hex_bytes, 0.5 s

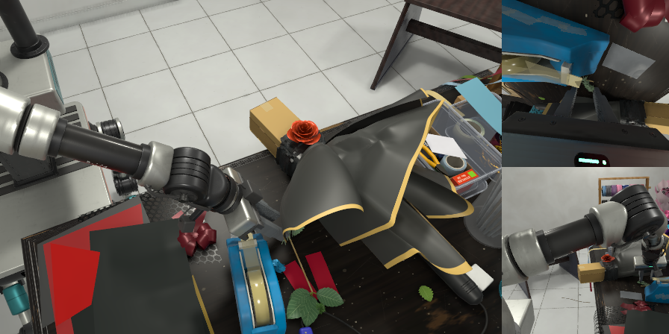R 55 746 403, 57 81 11, -31 10 94, 40. Camera 810, 0 80 60, 100 0 0

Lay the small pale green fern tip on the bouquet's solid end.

7EB80D92E7FF8007FFAFB
